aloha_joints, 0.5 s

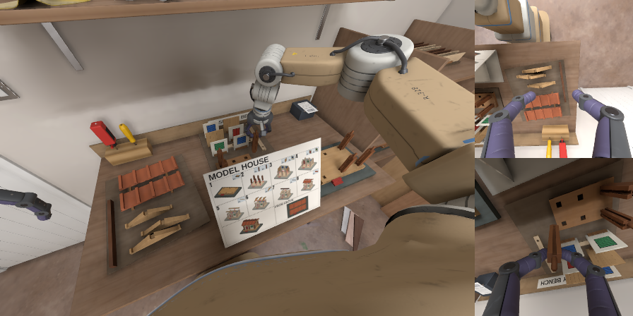R joints 98 26 -107 73 -73 -3 67, 529 -284 192, 25 -8 -97, 34 94 1, 15, tips 0 -16 145, 0 16 146. L joints 148 42 -123 124 -75 38 76, 308 295 366, 0 0 -100, -1 100 0, 60, tips 0 38 146, 0 -38 147. Torso joints 629. Base. Head -21 50. Camera 88 -28 644, 60 -23 -77, -36 -93 0
[2.576, 0.732, -2.138, 2.171, -1.304, 0.667, 1.327, 0.47, 0.000, 0.038, 0.146, 0.000, -0.038, 0.147, 1.708, 0.446, -1.860, 1.267, -1.275, -0.057, 1.177, 0.12, 0.000, -0.016, 0.145, 0.000, 0.016, 0.146, 0.629, 0.000, 0.000, 0.000, -0.370, 0.873]

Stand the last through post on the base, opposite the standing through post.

[2.576, 0.730, -2.138, 2.170, -1.304, 0.667, 1.327, 0.48, 0.000, 0.038, 0.147, 0.000, -0.038, 0.147, 1.809, 0.628, -2.027, 1.254, -1.283, 0.025, 1.403, 0.00, 0.000, 0.010, 0.131, 0.000, -0.022, 0.123, 0.629, 0.000, 0.000, 0.000, -0.370, 0.873]
